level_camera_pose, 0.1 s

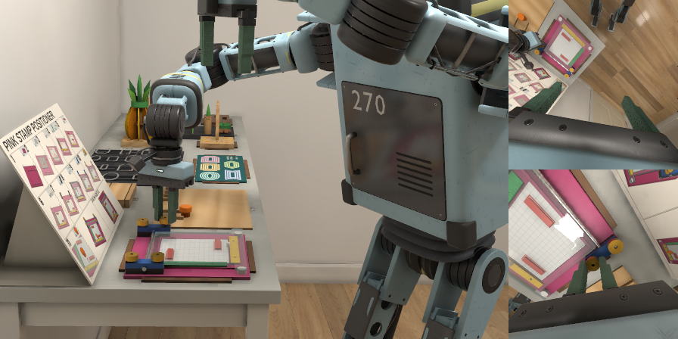R -175 453 1327, 0 100 0, -92 0 39, 22. L -45 97 1072, 0 100 0, 54 0 -84, 110. Base. Camera 1325, 1 25 97, 100 -4 0
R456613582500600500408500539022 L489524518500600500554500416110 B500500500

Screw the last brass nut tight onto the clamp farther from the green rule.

R457614582500600500409500542017
